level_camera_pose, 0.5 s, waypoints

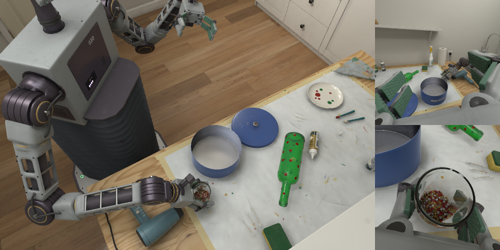R 19 975 335, 69 70 17, 24 1 -97, 63. L 11 644 817, 18 7 -98, -92 -35 -19, 112. Camera 1018, -3 83 55, 100 4 0
R505744334569570517524501403063 L503661454518507402408465481112

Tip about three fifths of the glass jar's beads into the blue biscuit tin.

R505741334569570518524501403055 L503661454518507402408466481112
